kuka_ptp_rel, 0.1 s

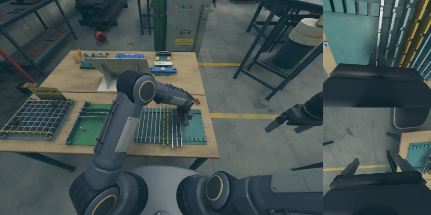R joints 21 -1 -18 98 -17 71 -36, 294 -489 259, 0 0 -100, 0 100 0, 110. L joints -35 65 1 81 -23 47 54, 449 -106 28, 0 0 -100, 0 100 0, 5. Torso joints 522. Base. Camera 46 0 723, 60 2 -80, 3 -100 0

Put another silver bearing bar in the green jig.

L: PTP_REL {A1 -0.22, A2 -1.67, A3 0.25, A4 0.16, A5 0.37, A6 1.53, A7 -0.30}
L: GRIP(0.0)
